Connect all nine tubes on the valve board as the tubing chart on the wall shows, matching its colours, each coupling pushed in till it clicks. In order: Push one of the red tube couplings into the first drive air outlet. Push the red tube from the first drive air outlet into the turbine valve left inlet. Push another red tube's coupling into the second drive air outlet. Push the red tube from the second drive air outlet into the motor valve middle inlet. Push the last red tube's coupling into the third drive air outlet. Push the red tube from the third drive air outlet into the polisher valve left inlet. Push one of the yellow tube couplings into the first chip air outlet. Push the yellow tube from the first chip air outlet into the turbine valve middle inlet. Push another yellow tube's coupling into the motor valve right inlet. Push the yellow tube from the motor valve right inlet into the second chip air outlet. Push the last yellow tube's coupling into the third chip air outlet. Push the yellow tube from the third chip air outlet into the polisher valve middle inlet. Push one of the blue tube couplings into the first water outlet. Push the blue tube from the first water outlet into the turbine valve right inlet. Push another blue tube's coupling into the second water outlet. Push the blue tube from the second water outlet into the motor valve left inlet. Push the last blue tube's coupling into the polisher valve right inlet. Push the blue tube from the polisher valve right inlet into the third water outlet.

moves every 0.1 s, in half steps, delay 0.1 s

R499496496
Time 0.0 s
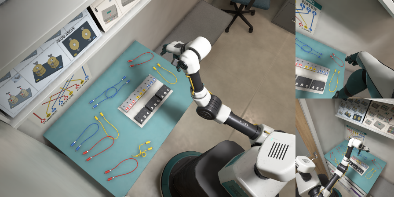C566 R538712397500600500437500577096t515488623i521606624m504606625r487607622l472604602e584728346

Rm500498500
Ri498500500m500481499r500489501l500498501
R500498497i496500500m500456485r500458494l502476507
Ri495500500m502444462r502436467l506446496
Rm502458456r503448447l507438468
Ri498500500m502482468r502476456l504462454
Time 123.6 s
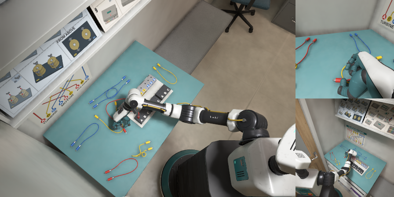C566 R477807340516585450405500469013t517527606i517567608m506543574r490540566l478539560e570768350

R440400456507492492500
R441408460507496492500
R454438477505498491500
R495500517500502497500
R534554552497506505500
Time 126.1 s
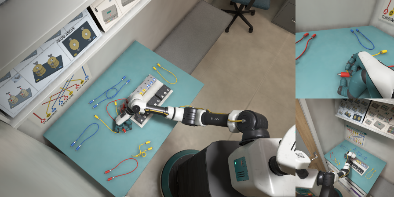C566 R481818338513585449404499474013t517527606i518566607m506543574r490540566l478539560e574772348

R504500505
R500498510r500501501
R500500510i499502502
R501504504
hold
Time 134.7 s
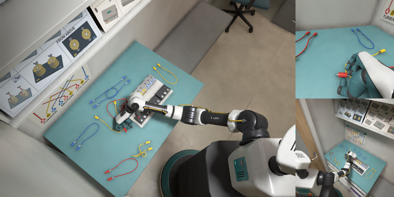C566 R481818341515585450405499470013t517527607i517567607m506543574r490540566l478539560e572770350

hold
Ri499501501
Rr500501501
hold
hold
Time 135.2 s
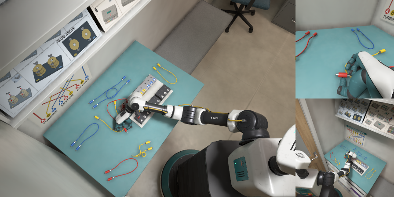C566 R481818341515585450405499470013t517527607i517567607m506543574r490540566l478539560e572770350

R503500500t500505500i500496501
hold
Ri500495500
Ri501495500
Rt500499500i501495500
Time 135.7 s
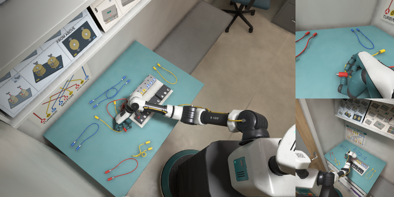C566 R481818341515585450405499470008t517531607i518564608m506543574r490541567l478539560e572770350

Rt500496500i501495500
Ri500495500
Ri500495500
Ri500495500r500500499
Ri501495500
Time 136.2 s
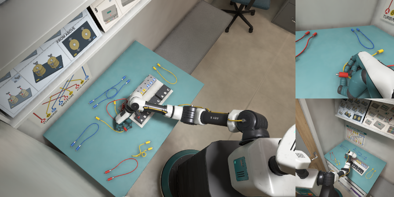C566 R481818341515585450405500470007t517528607i518558608m506543574r490541567l478539560e572770350

Ri501495500
Ri501495500
Rt500502499i500499499
Rt500505499i500497498m500500499r500500499l501500499
Rt501508497i501495496m500500497r500500497l501500497
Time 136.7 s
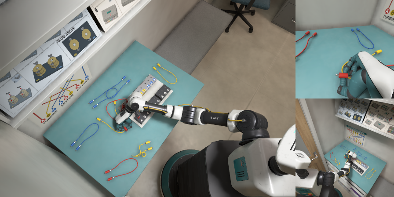C566 R481818341515585450405500470005t517527607i519553608m506543574r490541566l478539560e572770350

Ri501494496
Rt500506497i501493496m500500497r500500497l501500497
Rm500500497r500500497l501500498
Rt499505497m500500497l501500498
Ri501492497m500500497r500500497l500500498
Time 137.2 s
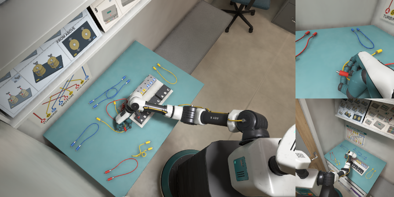C566 R481818341516585450405500470001t519533607i519554608m506543570r490540562l479539556e572770350

hold
Rm500500497r500501497l500500498
Rt500505497i502491496m500500497r500501497l500501498
hold
R504492499m500501498r500501498l500501499
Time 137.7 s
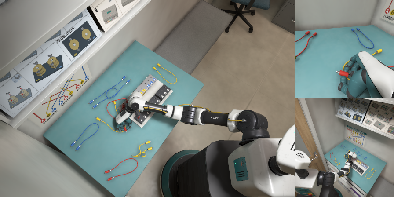C566 R481818341516585450405500470001t519533607i519554608m507543566r490541558l479540553e572770350

R503474498
R503450498501500502500t499504497i499492496m500501498r500501499l500501499
R505420496504498502500t499502498i499493497m500501500l500501500
R511398494512498503500t499503498m500500501r500501501
R519380492524498504500
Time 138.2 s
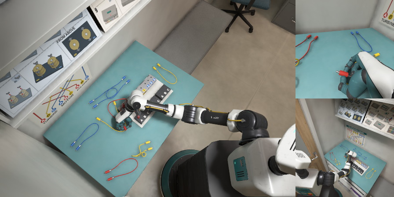C566 R482810341515586451405500470002t519533607i519554609m507545563r490542556l478541551e574771351

R531372494532500508500t500504498i501496497
R541368501537504512500t500505498i501495497m500500499r499500499
R547376514541510516500t500505498i501495497
R550388534544516521500t500505498i500497498l500500499
R552406553550520524500t500506498r500501499
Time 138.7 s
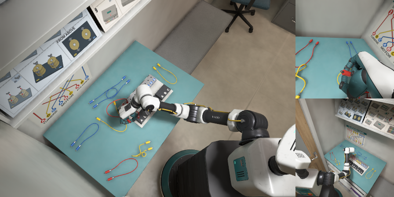C566 R489781342506597475404499473000t518536605i520547606m507545563r490543557l478541552e578773353

R554432572554520526500
R554458585557520524500
R556484591560518521500
R541496565544514514500t501504498
R521500530522506505500
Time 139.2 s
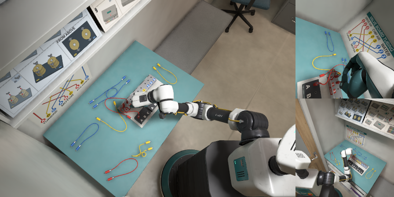C566 R501766362485597521402487487000t517538605i520548606m507545563r490543556l478541551e590776360

R504498505
hold
Rt500500501i500501500m500501499
Rt500499500m500500501r500499501l501500501
Rm500499503r500499503l501499502
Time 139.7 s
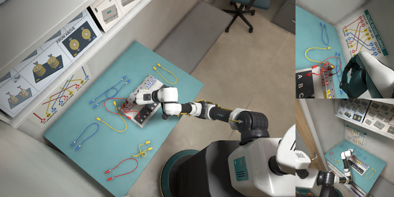C566 R503766366483594531402486488000t518537605i520549606m507545563r490543556l478541551e593777361

Rt500500499m500499504r500499503l501499503
Rt500504499i500497499
Rt501506498i501495498m500501500r500500499l501500500
Rt501505498m500501498l500501499
Rt501500500i500499500r500501498l500501498
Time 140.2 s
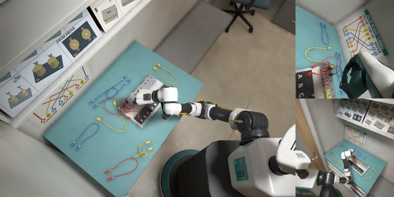C566 R503766366483594531402486488000t517538605i520549607m507544566r490542559l479540554e593777361

Ri499500500m500499500r500500499l500501500
Rm500499502r500499501l501499501
Rr500499502l501499502
Rm500500502
R488496484496496498500t499500500i500501500m500500502r500500502l500500502
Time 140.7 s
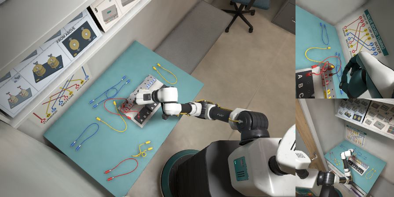C566 R503766366483594531402486488000t518537606i519549607m507544566r490542559l479540553e593777361

R462496464488488494500t500495501i499508500m500500504r500499503l500499503
R436500441482480486500t499491502i498515500m499500505r500498504l500499504
R419502426478476482500t500491501i498516501m499500505r500498504l500499504
R412510417479472476500m500499503r500499503
R410520415481470472500t500497499m500500502r500500502
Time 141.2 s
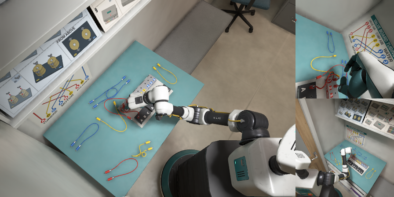C566 R495767359487597520402491480006t517531607i518560607m506544571r490540563l478539557e579775349

R419528423481468469500i500501500
R431534435484468470500r500501501
R446540451487470470500m500500501
R467556480488472471500
R489570511488472471500
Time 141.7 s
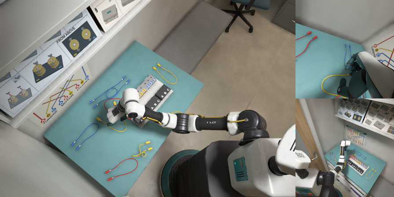C566 R474775338512599503413512452014t517527606i517567608m506543574r490540566l478539559e557760334

R511580543489476476500
R526582566491482482500
R535574574491488489500
R538564572494492492500
R536548558493496495500
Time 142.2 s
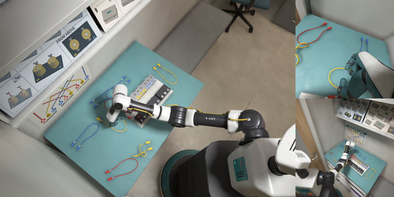C566 R477795349531595497427522435014t517527606i517567608m506543574r490540566l478539559e552751342

R531538546495498497500
R522522528
R511508511500498500500
R506498501
hold
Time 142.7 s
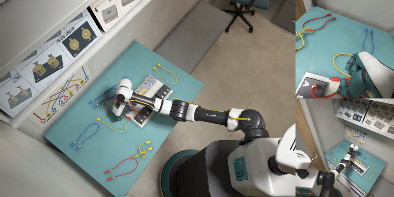C566 R483804359534594495429522433014t517527606i517567608m506543574r490540566l478539559e554750348

hold
R503506500498500494500
R508516501495500491500
R512524499495498491500
R514530499
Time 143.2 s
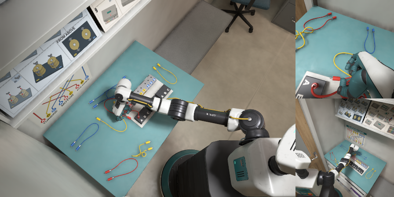C566 R483805359537593493430523432014t517527606i517567608m506543574r490540566l478539559e551745348

R513530500
R514530502e496482501
R513522500e498488501
R514520499e504502502
R510508497t499500501
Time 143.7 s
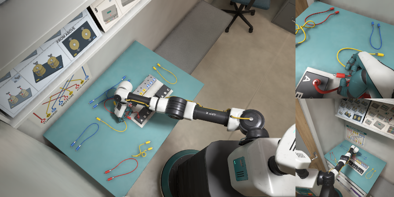C566 R485814360539592493431524431014t518527606i517567608m506543574r490540566l478539559e548738347

hold
hold
Rt500501500
hold
Rt500505500i500495500
hold
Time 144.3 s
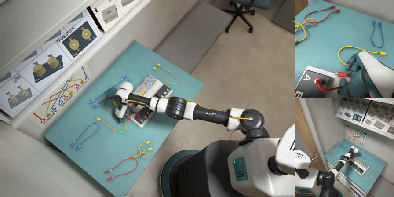C566 R486815360539592493431524431013t517527607i517567608m506543574r490540566l478539559e548739347

Ri500495500
Rt500502499i501494499
hold
Rt500498500i501495500
Rt500497500i500495500
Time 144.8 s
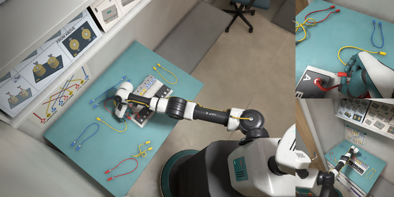C566 R486815360539592493431524431004t517532606i518559608m506543574r490540566l478539559e548739347

Rt500497500i500495500
Ri501495500
Ri501495500
Ri501495499
Rt500501500i500499499
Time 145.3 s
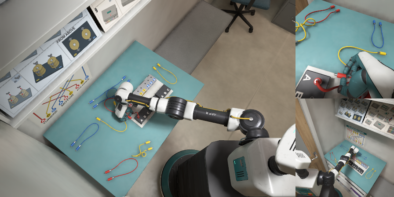C566 R486815360539592493431524431005t518528606i519553608m506543574r490540566l478539559e548739347

Rt500504499i500497498m500500499
Rt500507498i501495497m500500497r500500497l501500498
Rt500507497i501493496
Rt500507496m500500497r500500497l501501497
Rt499507496i501491495m500500497r500500497
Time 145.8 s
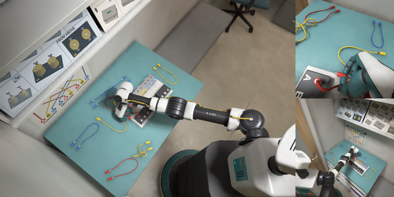C566 R486815360539592493431524431002t519531608i519553609m506543572r490540564l479539558e548739347

R505498496m500500497l501500498
Rm500500497r500500497l500500498
hold
Rt499507495i502490494m500500497r500500497l500500498
hold
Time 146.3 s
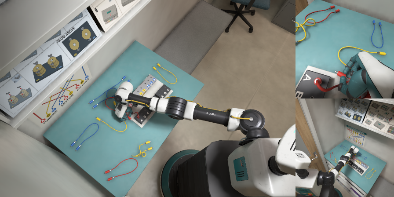C566 R486815360539592493431524431002t519532608i519554609m506544568r490540560l479540554e548739347

Rt499504497i501495496m500499500r499500500l501500500
Rt498499498i499505498m500500505r500500502l500500503
Rt498495500i498512499m500499507r500500506l500499503
Rt498494499i498513499m500500506
Rt499494500m500501503r500500504l500500502
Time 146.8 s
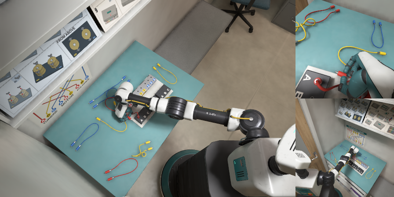C566 R486815360539592493431524431005t518531607i519558608m506543570r490540561l479540555e548739347

Ri499503500m500501502l500500502
Rr500500502
Rl500500502
Re507510502
R505494496t500501500
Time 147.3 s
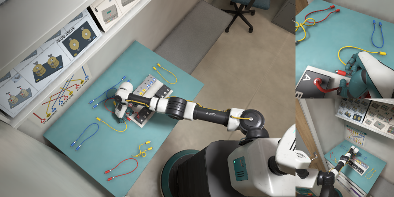C566 R486815360539592493431524431015t517525606i517567608m506543574r490540566l478539558e548739347

R505488496e511522504
R502478496e512522503
R498464494t500501500e512522503
R494450492t500501500e508510501
R493440491t500501500
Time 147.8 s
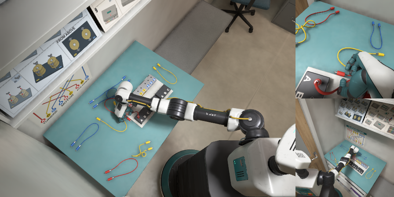C566 R485812360539592493431524431014t517526606i517567608m506543574r490540566l478539559e550744347

R491440492
R495458494
hold
hold
hold
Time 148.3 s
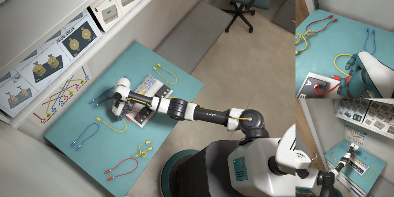C566 R483802359539592493431524431014t517527606i517567608m506543574r490540566l478539559e550744347

hold
hold
R505494496
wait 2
R505496496
hold
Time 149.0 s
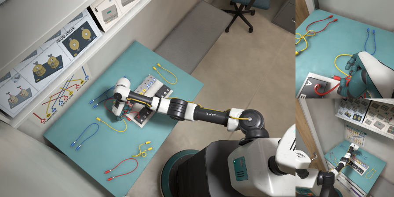C566 R483802358539592493431524431014t517527606i517567608m506543574r490540566l478539559e551744347

hold
R513518497505500506500
R520540497511502514500
R523554497518502519500
R516548498519502521500
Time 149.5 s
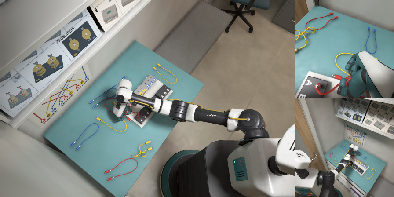C566 R484806358535593496430524432014t517527606i517567608m506543574r490540566l478539559e556753348

R510538497514500514500
R505526496
R500514497
R499506496
R497500492
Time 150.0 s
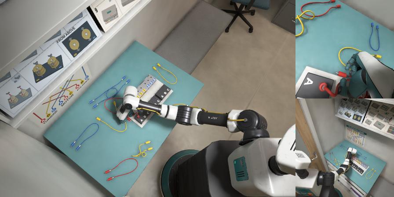C566 R486815358526596505428523435014t517527606i517567608m506543574r490540566l478539559e563763347

R494496487
R491496482498504504500
R487498477495510507500
R486500473491516505500
R482500471488518501500
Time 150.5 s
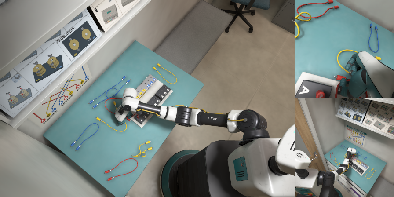C566 R484816355524597503425520437014t517526606i517567608m506543574r490540566l478539559e563764345

R482500471483522498500
R482498471478524495500
R483500472472526497500t501501500
R486502476468526498500
R487502480467526500500
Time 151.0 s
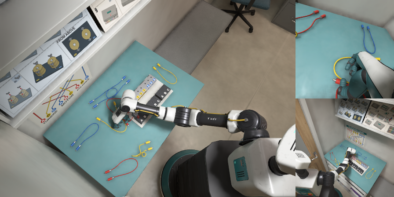C566 R479816348525595482415513449014t517526606i517567608m506543574r490540566l478539559e561762344

R489502483468524502500t500501500
R494500487477514503500t500502500
R501502492t499502500
hold
hold
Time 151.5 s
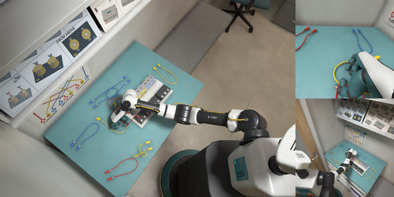C566 R476816344520589459408503461014t518526606i517567608m506543574r490540566l478539559e561761347

hold
R503488498
R503472498
R503460498
R504458499
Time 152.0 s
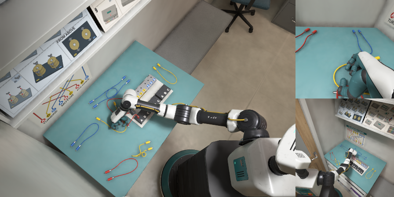C566 R476814344520589459408503461013t517527606i517567608m506543574r490540566l478539559e562762347

R504452499
R503450498
R503454498t500499500
R503464498
R502476499
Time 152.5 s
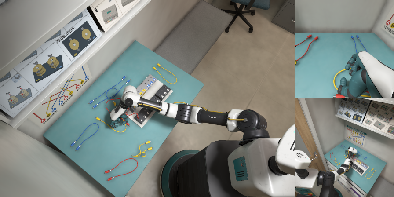C566 R476804344520589459408503461012t517528606i517567608m506543574r490540566l478539559e564763349

hold
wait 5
R502496499
hold
hold
hold
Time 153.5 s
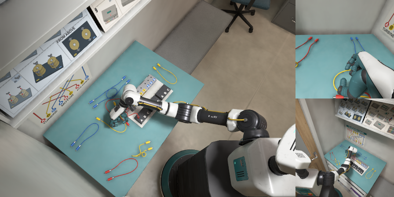C566 R476801344520589459408503461013t517527606i517567608m506543574r490540566l478539559e563762350

R520518500520482502500t500501499i500498499
R538536503537466504500t501504499i501496499m500500498r500500498l501500499
R540540502542460505500t500501500i500499500m499500500r499500500l501500500
R531530504537464504500t500503499i500497499m500500499r500500499
R528522513525472506500t500499500i500499500m500500501r500500501l500500501
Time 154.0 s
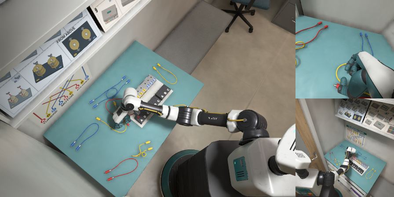C566 R482808346523596484418511444010t517529606i518565607m506543573r490540565l479539559e565765346

R530518522515482506500t500502499i500497499m500500499r500500499l500500499
R524518521t500499501i500500501m500500501r500500501l500500501
R516518510t500502500i500498499m500500499r500500499l500500499
R508518501t500500501i500501501m500500501r500500501l500500501
R504514499
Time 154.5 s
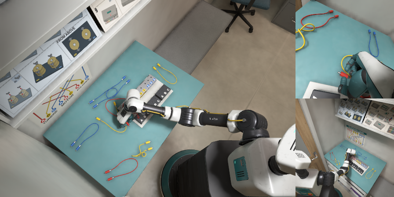C566 R487814350521598495424514437007t517531606i518563607m506543573r490540566l479539559e569769346

R502510499i500501501
R502504499
R500500497
hold
hold
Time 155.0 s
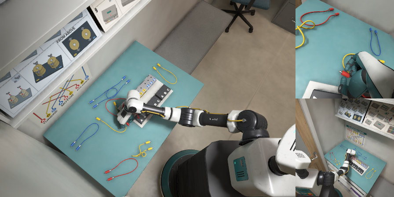C566 R487816350522598495424514437008t517530606i518564608m506543574r490540566l478539560e569769346

hold
R502488499502488503500
R500482497507474505500
R502486496509466508500
R505494496509466508500t501499501
R506502498505474506500
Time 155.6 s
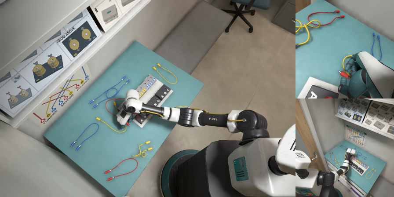C566 R486814350519598502433514427008t517530606i518564608m506543574r490540566l478539560e567768345

R502504499502484503500
R502504499501492502500
R500502497
Rt499501499
hold
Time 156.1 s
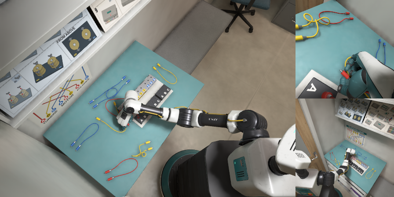C566 R486816350515599507443514419009t518529607i518564608m506543574r490540566l478539560e566767345

R502496499
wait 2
R499494498500504500500
R497492500500508500500
R492494503499514498500
R487496510498518497500
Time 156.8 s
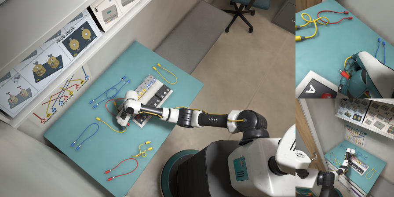C566 R486816350515599506441514421008t517530606i518564608m506543574r490540566l478539560e566767345

R483496514498518497500
R481496512498516497500
R480496510496514498500
R482496509496512498500
R489492506t500501500
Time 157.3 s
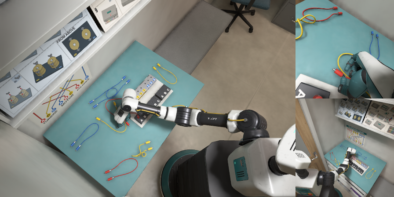C566 R481816353519598501430514430008t517530606i518564608m506543574r490540566l478539560e562763345

R497486502
R504482499500498500500
R509482495500494500500
R521488488500486500500
R528494481503480500500
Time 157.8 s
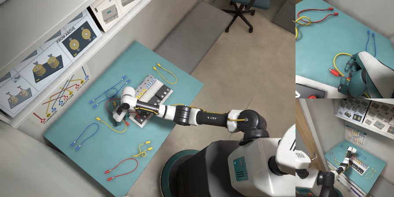C566 R480814354519598500429514431008t518531606i518564608m506543574r490540566l478539560e561761346

R528500481504484502500t500499500
R524504481504490505500
R517506489
R509508495
R503508498
